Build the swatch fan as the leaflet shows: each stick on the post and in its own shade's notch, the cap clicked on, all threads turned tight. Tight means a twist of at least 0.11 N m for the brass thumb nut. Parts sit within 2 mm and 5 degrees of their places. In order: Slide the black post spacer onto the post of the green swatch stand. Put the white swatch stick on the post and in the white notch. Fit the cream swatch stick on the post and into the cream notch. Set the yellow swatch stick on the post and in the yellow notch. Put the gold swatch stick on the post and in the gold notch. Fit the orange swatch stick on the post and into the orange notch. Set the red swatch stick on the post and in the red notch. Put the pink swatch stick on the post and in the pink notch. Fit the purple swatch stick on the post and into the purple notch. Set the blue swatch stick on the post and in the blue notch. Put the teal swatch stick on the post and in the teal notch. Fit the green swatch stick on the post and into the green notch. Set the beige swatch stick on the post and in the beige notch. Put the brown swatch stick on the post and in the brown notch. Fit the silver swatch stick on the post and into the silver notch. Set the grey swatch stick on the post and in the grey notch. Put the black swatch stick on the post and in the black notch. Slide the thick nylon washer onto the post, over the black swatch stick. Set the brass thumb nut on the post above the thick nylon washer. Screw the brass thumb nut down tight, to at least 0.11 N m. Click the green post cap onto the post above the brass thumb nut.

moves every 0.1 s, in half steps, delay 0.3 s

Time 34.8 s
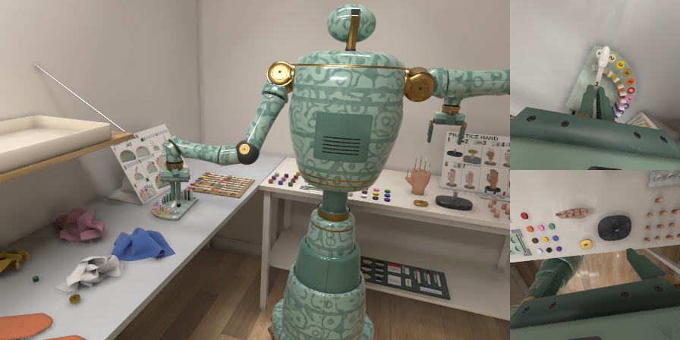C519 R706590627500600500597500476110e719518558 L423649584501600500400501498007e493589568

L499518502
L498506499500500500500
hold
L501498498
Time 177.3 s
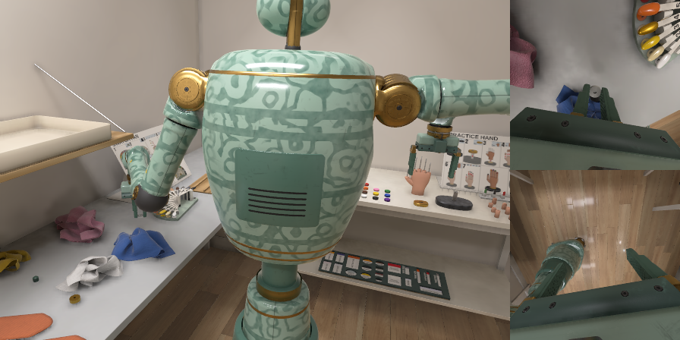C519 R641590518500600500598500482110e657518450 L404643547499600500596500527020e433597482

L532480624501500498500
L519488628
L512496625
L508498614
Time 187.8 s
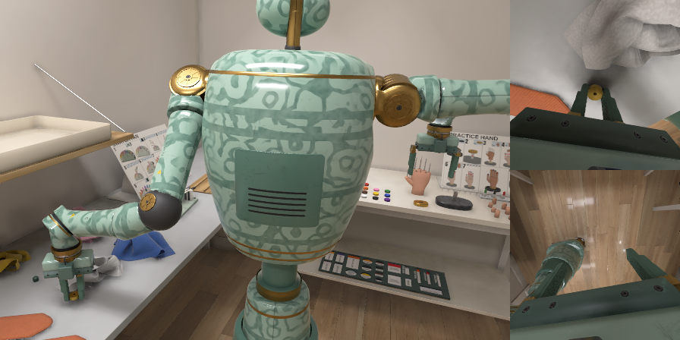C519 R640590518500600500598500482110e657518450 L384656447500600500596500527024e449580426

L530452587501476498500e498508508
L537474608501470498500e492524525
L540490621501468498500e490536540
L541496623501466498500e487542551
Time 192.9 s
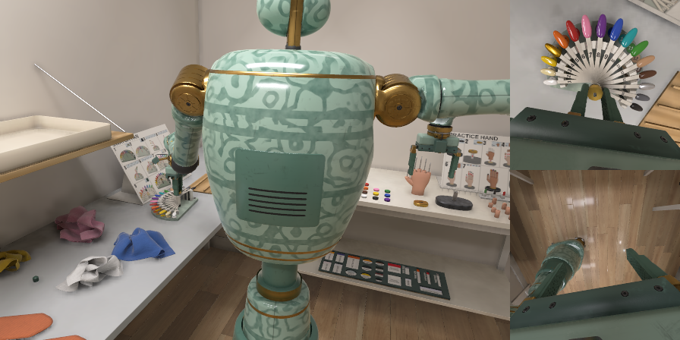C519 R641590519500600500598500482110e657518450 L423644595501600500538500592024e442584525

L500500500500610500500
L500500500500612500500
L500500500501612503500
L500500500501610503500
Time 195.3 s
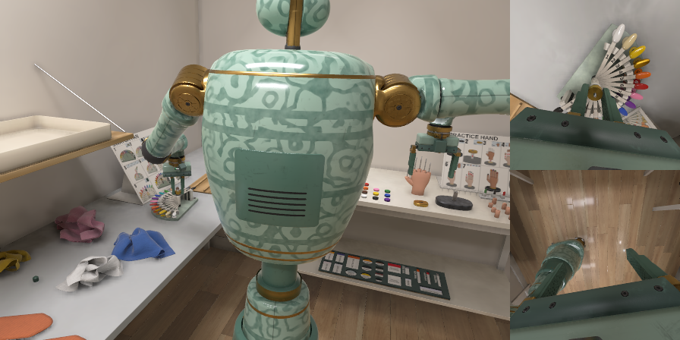C519 R640590518500600500598500482110e657518450 L422644595499600500403499477024e422575523

L502498501500422500500
L498498499500400500500
L498500499501390498500
L498500499501390498500
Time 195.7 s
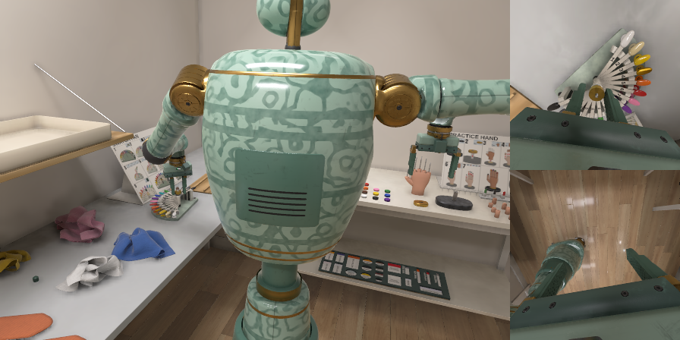C519 R641590519500600500598500482110e657518450 L423644595500600500414500448034e423576523

L500500500498390499500
L501498498498390499500
L501498498500390500500
L498500499500390500500e519514498
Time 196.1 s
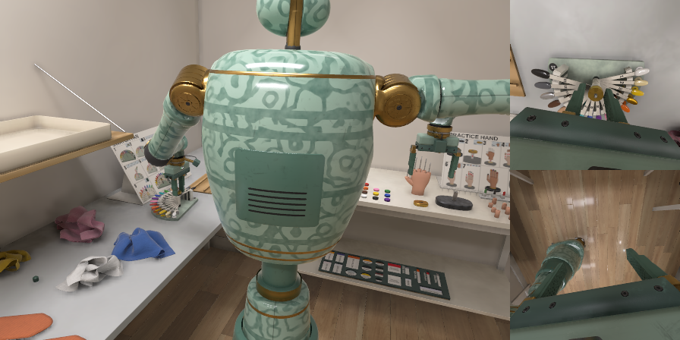C519 R641590519500600500598500482110e657518450 L423644595500600500487500401034e425577523

L498500499500388500500
L500500500498390499500
L500498500500390500500
L498498499500390500500
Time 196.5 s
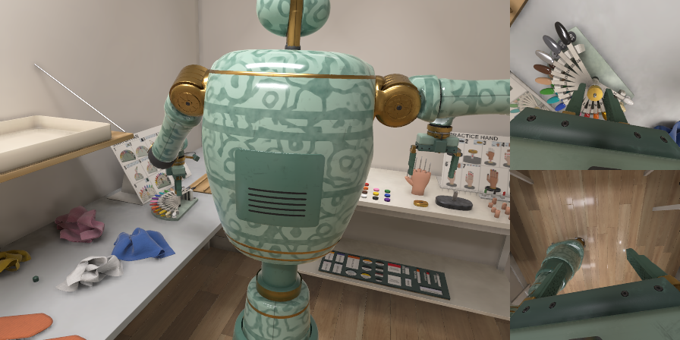C519 R640590518500600500598500482110e657518450 L423644595500600500554500416034e428580523

L499500497501390498500
L498500499501392498500
L500500500500390500500
L500498500500388500500
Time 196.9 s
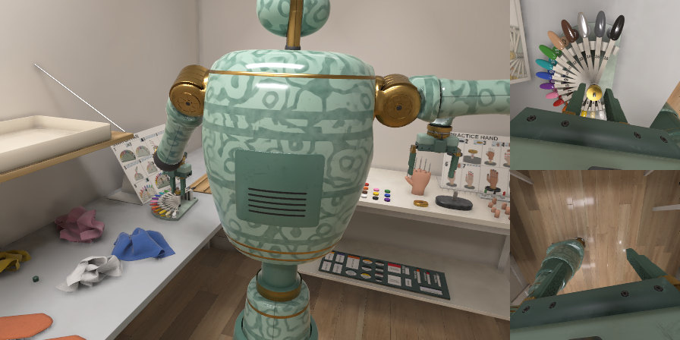C519 R640590519500600500598500482110e657518450 L423644595501600500599499490034e432582523

L500500500500388500500
L498500499500390500500
L498500499500390500500
L500500500501394498500
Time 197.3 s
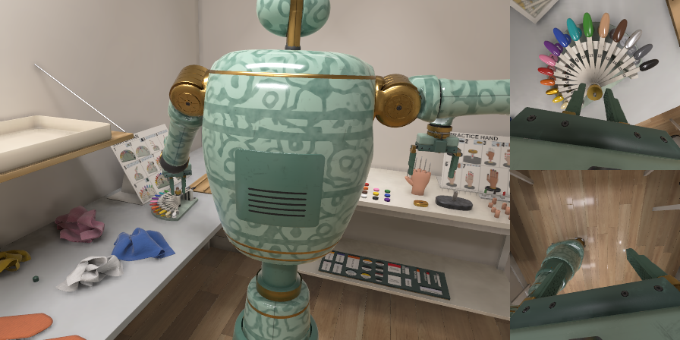C519 R641590519500600500598500482110e657518450 L423644595500600500576500565034e437583524

L501500498501412498500
L499498497500440500487
L498500499499490502500
L500502500500536500500
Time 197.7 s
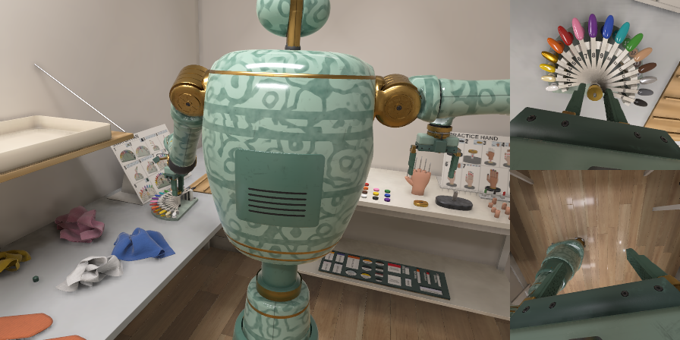C519 R641590519500600500598500482110e657518450 L423644595501600500518500598034e443584525

L500502500500578500500
L500502500499604502500
L500502500499614502494
L502502501500616500500
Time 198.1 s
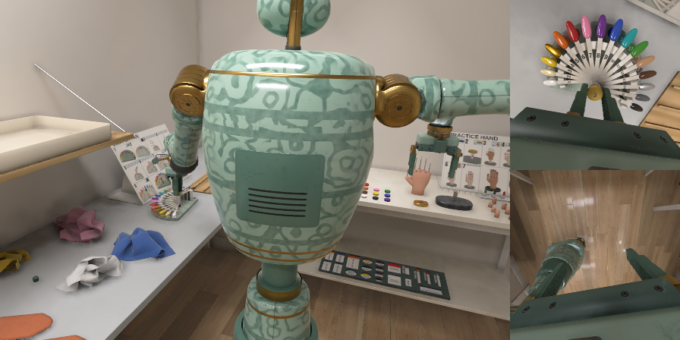C519 R641590518500600500598500482110e657518450 L423644595500600500539500592026e441584525

L502502501500616500500
L502502501500618500500
L502502501500618500500
L502502501501616503500
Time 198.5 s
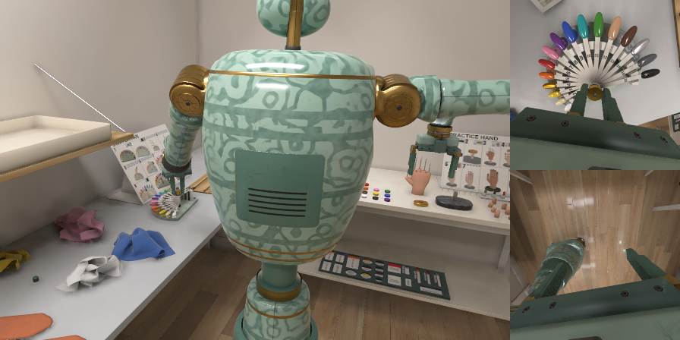C519 R640590518500600500598500482110e657518450 L423644595500600500594500534026e436583524

L502502501501614503500
L502502501500616500500
L502502501500616500500
L502502501500616500500
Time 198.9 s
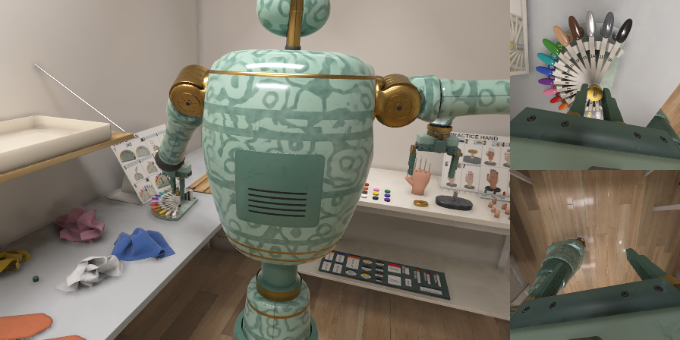C519 R640590518500600500598500482110e657518450 L423644595500600500588500452026e431581523

L502502501500616500500
L502502501502616501500
L502502501502614501500
L502502501502616501500
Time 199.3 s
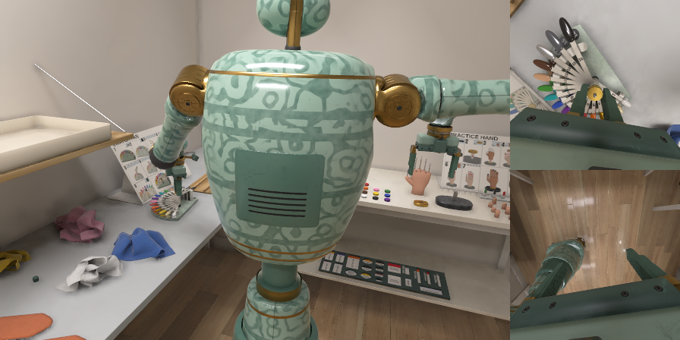C519 R640590518500600500598500482110e657518450 L422644595500600500522499403026e427579523

L504502502500616500500
L504502502500616500500
L504502502500614500500
L504502502502612501500
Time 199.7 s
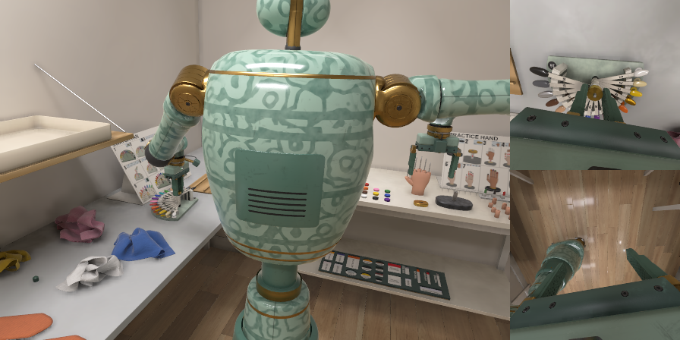C519 R640590518500600500598500482110e657518450 L422644595500600500442500418026e424577523

L504502502501594498500
L504502502501568498500
L504502502501536498500
hold
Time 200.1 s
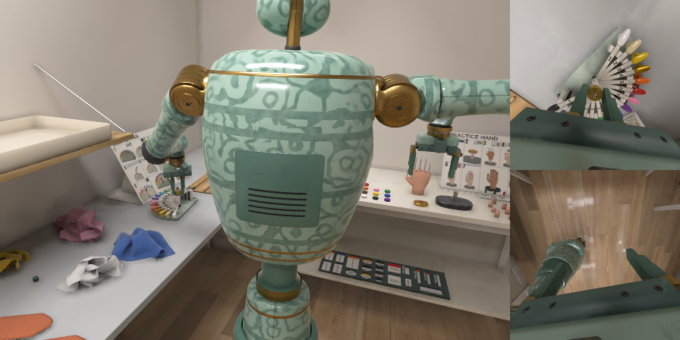C519 R640590518500600500598500482110e657518450 L422644594500600500402500481026e422575523

L505502503500502500500
hold
hold
L505500503501478498510
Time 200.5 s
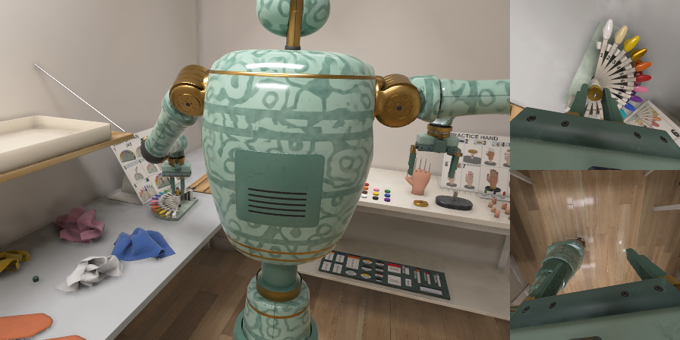C519 R640590518500600500598500482110e657518450 L422644594500600500400500498026e421575523

L504500502501452498508
L504500502501422498500
L500498500500400500500
L500498500500390500500
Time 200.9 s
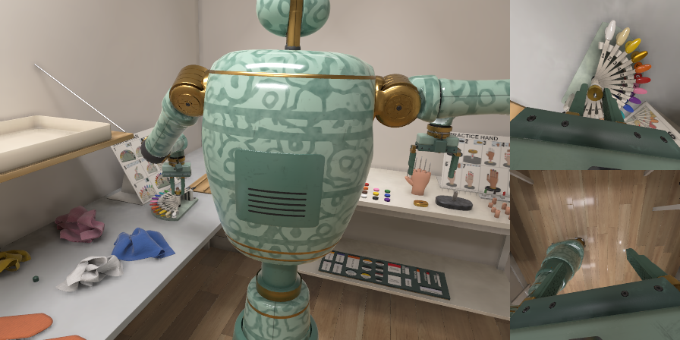C519 R641590519500600500598500482110e657518450 L423644595500600500403500476034e422575524

L500498500500388500500
L498500499500388500500
L500500500500390500500
L500500500500390500500e518512500
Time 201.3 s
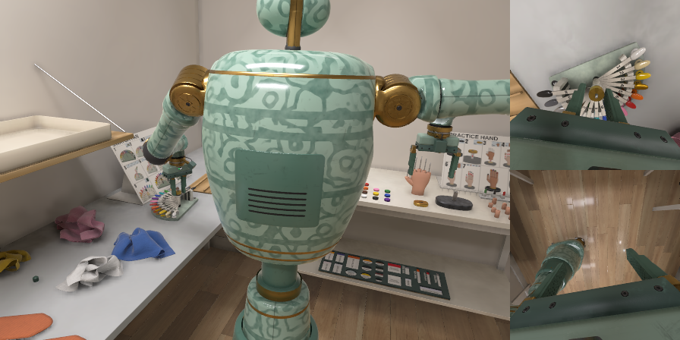C519 R640590518500600500598500482110e657518450 L423644595500600500441500419034e423576523

L498498499500390500500
L498500499500390500500
L498500499500388500500
L501500498498390499500
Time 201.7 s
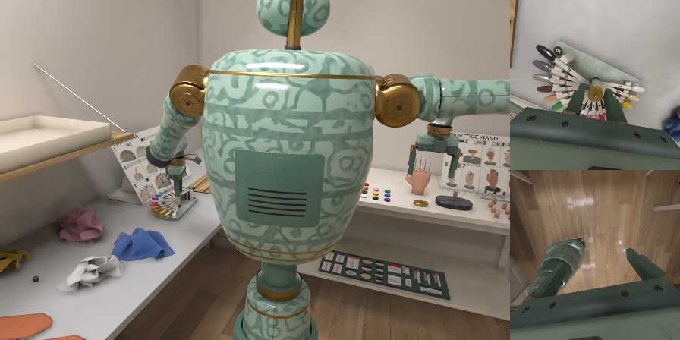C519 R641590519500600500598500482110e657518450 L423644595500600500526500404034e426579523

L500498500500390500500
L500498500500390500500
L498500499501388498500
L500500500501388498500
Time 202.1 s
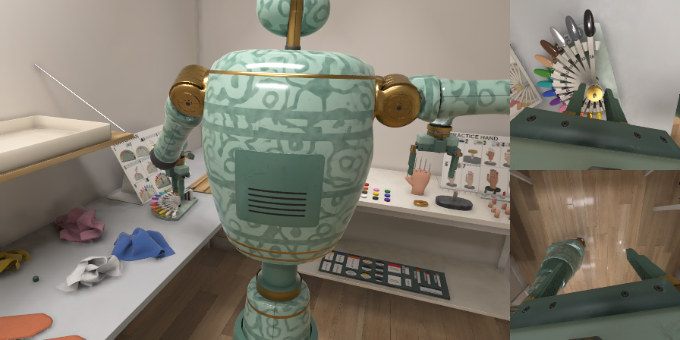C519 R640590519500600500598500482110e657518450 L423644595500600500582500443034e430580523

L498500499500388500500
L500498500500390500500
L500500500500390500500
L498500499500390500500
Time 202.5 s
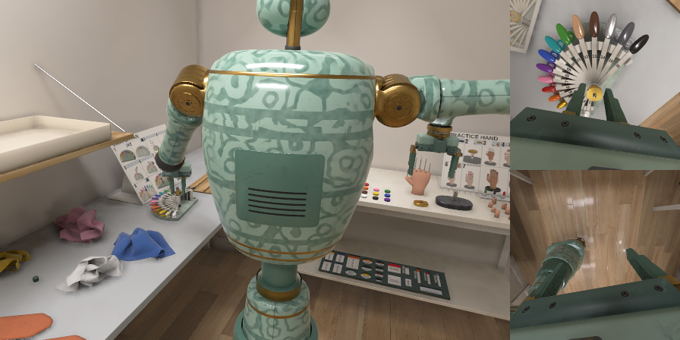C519 R640590519500600500598500482110e657518450 L423644595500600500598500521034e434582523

L499500497500390500500
L498498499501390498500
L500498500501392498500
L500500500500412500500
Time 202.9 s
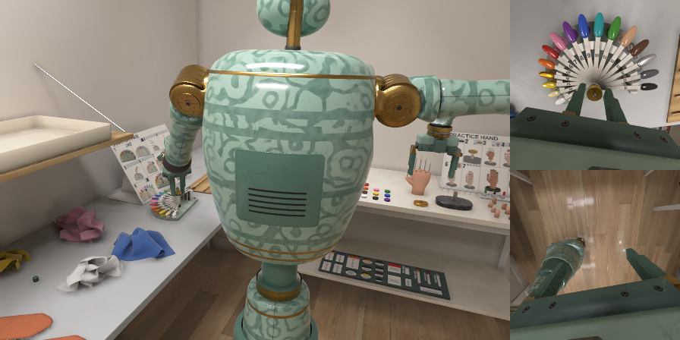C519 R640590519500600500598500482110e657518450 L423644595500600500545500589034e439584524

L500500500500440500487
L498500499500488500500
L500502500500536500500
L500502500499578502500
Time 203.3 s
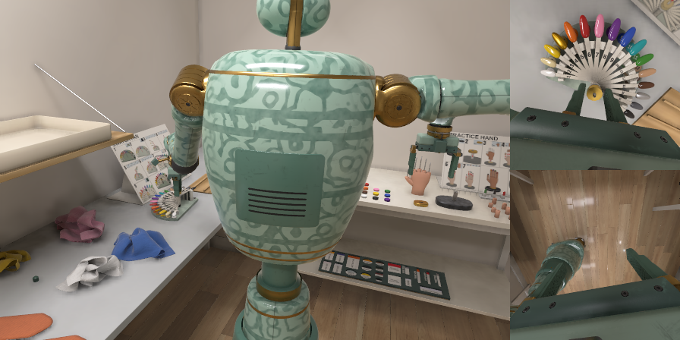C519 R641590519500600500598500482110e657518450 L423644595500600500494500600026e444584526

L500502500499602502494
L500502500500616500500
L500502500500618500500
L503502499500616500500
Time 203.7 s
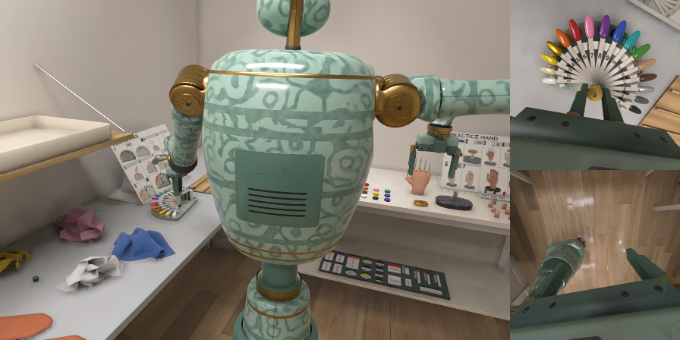C519 R641590518500600500598500482110e657518450 L423644595500600500538500592026e441584525

L503502499500616500500
L503502499500618500500
L503502499501618503500
L503502499501616503500
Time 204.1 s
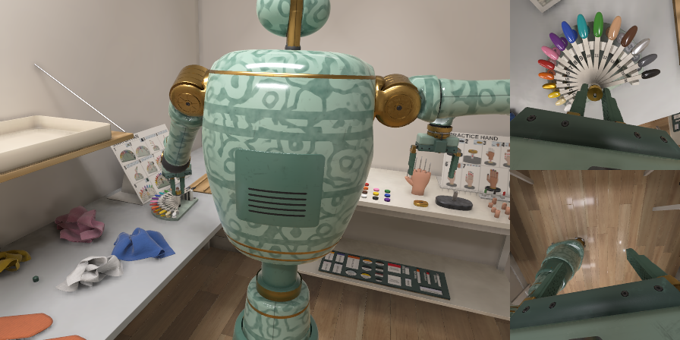C519 R640590519500600500598500482110e657518450 L423644595500600500594500533026e435583524

L503502499500616500500
L503502499500616500500
L503502499500614500500
L503502499499614502500
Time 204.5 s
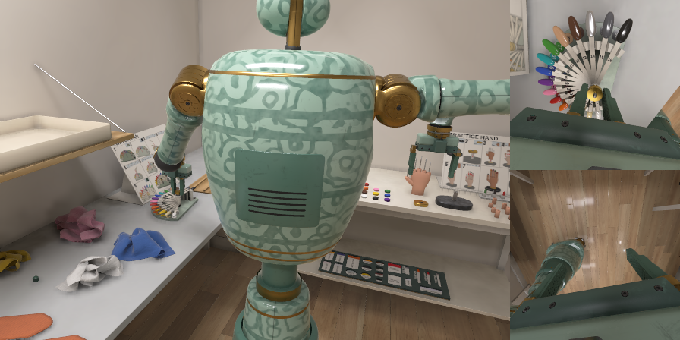C519 R640590519500600500598500482110e657518450 L423644595500600500587500451026e430581523

L503502499499616502500
L503502499500616500500
L502502501500616500500
L502502501500616500500
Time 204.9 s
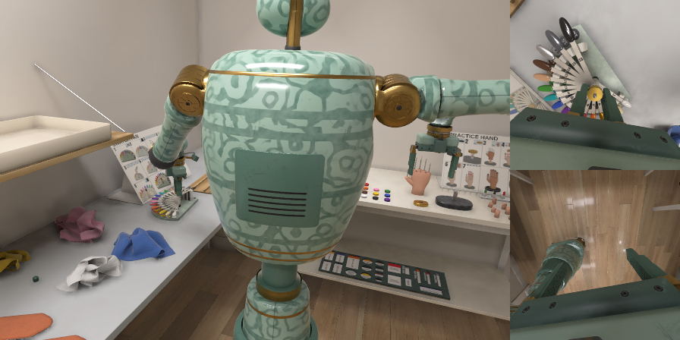C519 R640590518500600500598500482110e657518450 L422644595500600500523500403026e427579523

L502502501500616500500
L502502501500616500500
L504502502500608500500
L504502502500568500500
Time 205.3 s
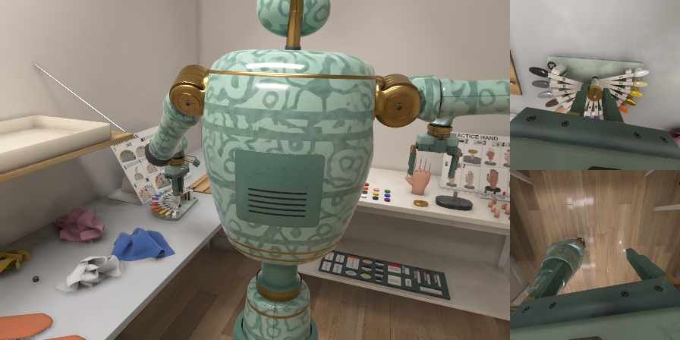C519 R640590518500600500598500482110e657518450 L422644595500600500434500425026e424577523

L504502502501528498500
hold
hold
L504502502501522498500
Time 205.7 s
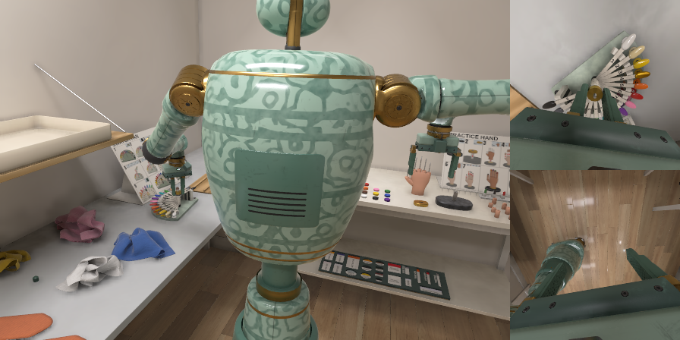C519 R640590518500600500598500482110e657518450 L422644595500600499409500458026e422575524

L504502502503540499500
L504502502502532501500
hold
hold
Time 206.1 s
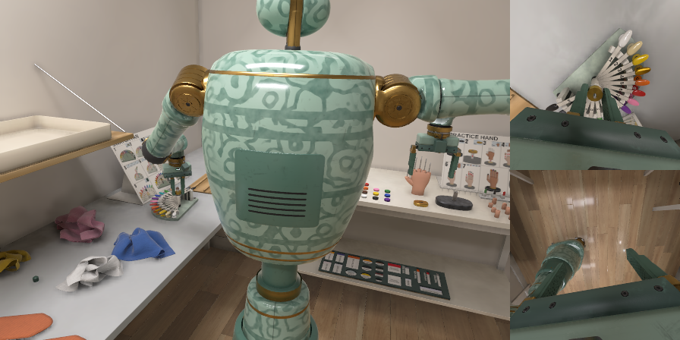C519 R640590518500600500598500482110e657518450 L422644595500600500403500474026e422575523

L504500502501478498510
L504498502501452498508
L504498502501422498500
L500498500500400500500
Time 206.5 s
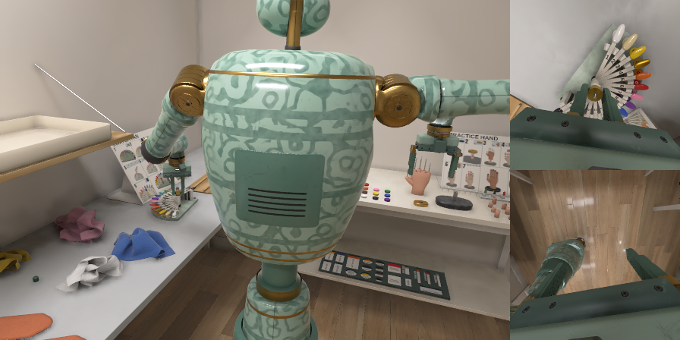C519 R640590518500600500598500482110e657518450 L422644595499600500404499472026e422575523

L500500500500390500500
L500500500501390498500
L500498500501390498500
L498498499498392499500
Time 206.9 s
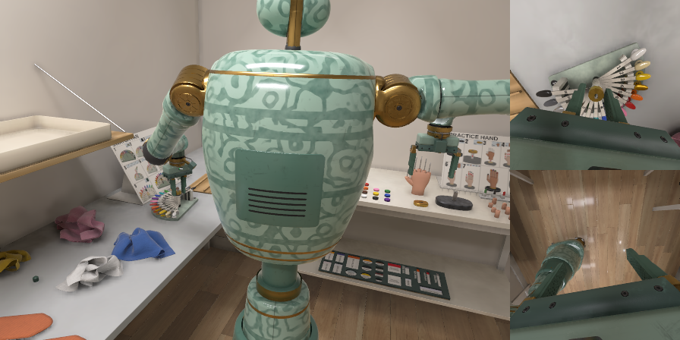C519 R641590518500600500598500482110e657518450 L423644595500600500441500419034e423577523

L498500499498390499500
L500500500500390500500e520512500
L500500500500390500500
L500500500500390500500
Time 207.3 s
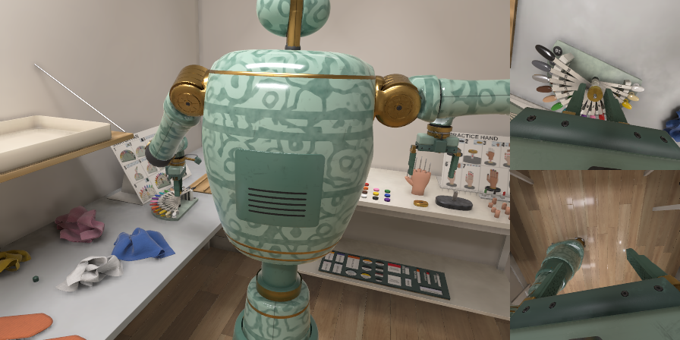C519 R641590519500600500598500482110e657518450 L423644595500600500517500401034e426578523

L498498499500390500500
L498498499500390500500
L498500499501390498500
L500500500501390498500
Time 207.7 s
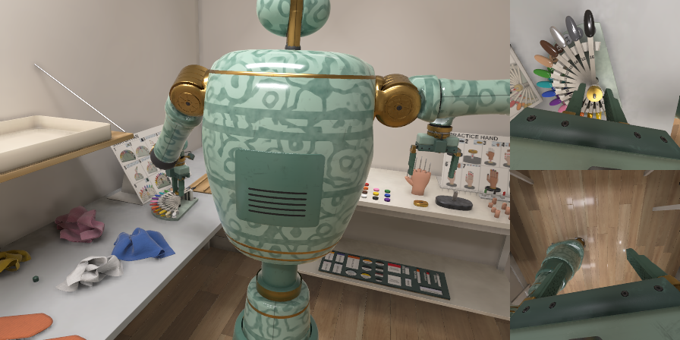C519 R641590519500600500598500482110e657518450 L423644595500600500582500443034e429580523

L498500499500388500500
L500498500500390500500
L500500500500390500500
L500500500500390500500
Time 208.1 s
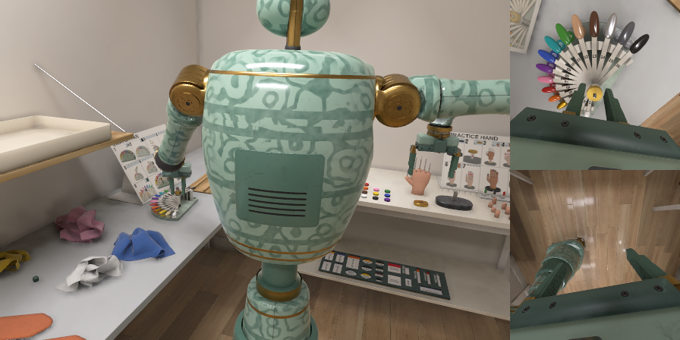C519 R640590519500600500598500482110e657518450 L423644595500600500598500520034e433582523

L499500497501390498500
L499498497501394498500
L498500499500412500500
L500500500500440500487
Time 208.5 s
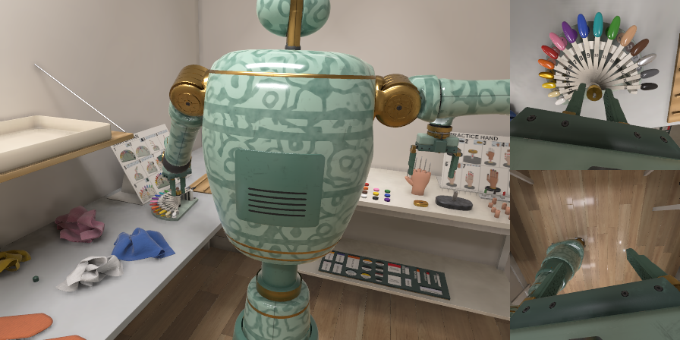C519 R640590519500600500598500482110e657518450 L423644595500600500554500584034e439584524

L500500500500488500500
L500500500500536500500
L500500500500578500500
L500500500499604502500
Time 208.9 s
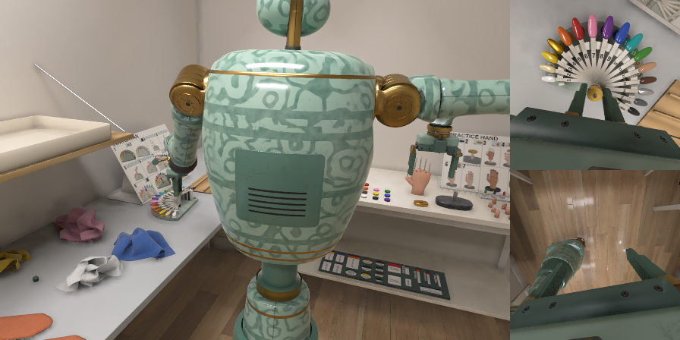C519 R641590519500600500598500482110e657518450 L423644595500600500515500599024e442584525

L502500501499614502496
L502500501500616500500
L503500499500616500500
L503500499500616500500
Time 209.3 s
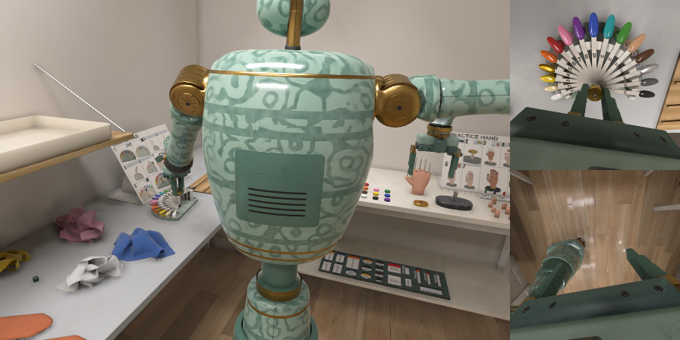C519 R640590519500600500598500482110e657518450 L423644595500600500580500560024e437583524

L503500499500616500500
L503500499500614500500
L503502499500616500500
L503502499502616501500
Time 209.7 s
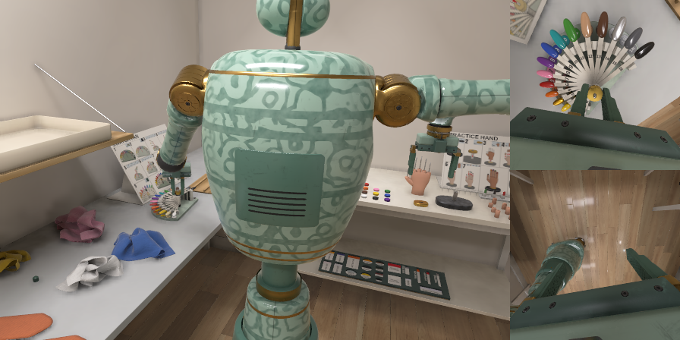C519 R640590519500600500598500482110e657518450 L423644595500600500600500491024e432582523

L503502499502616501500
L503502499499616502500
L503502499499616502500
L502502501500616500500
